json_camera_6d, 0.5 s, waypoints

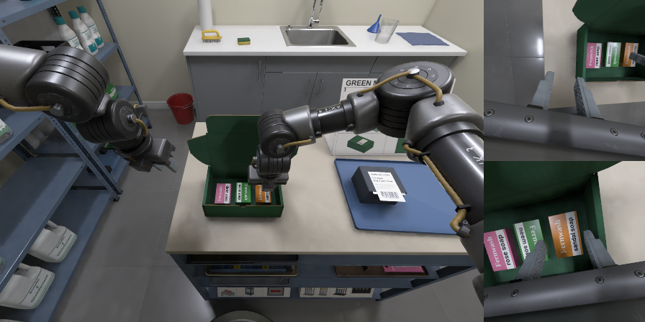R 73 79 691, 0 40 92, 100 -1 1, 57. L -199 15 556, 16 40 90, 97 9 -22, 32. Base. Head 0 48. Camera 1521, 0 -67 -74
{"right": {"position": [0.073, 0.079, 0.691], "rotation": [-0.011, -0.916, 0.400, 1.000, -0.010, 0.007], "gripper": 0.057}, "left": {"position": [-0.199, 0.015, 0.556], "rotation": [0.172, -0.910, 0.376, 0.972, 0.094, -0.217], "gripper": 0.032}, "base": [0.000, 0.000, 0.000], "head": [-0.001, 0.839]}

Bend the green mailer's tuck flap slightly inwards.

{"right": {"position": [0.063, 0.007, 0.595], "rotation": [-0.503, -0.781, 0.370, 0.865, -0.454, 0.216], "gripper": 0.036}, "left": {"position": [-0.190, -0.022, 0.566], "rotation": [0.708, -0.660, 0.252, 0.681, 0.543, -0.492], "gripper": 0.032}, "base": [0.000, 0.000, 0.000], "head": [-0.001, 0.838]}
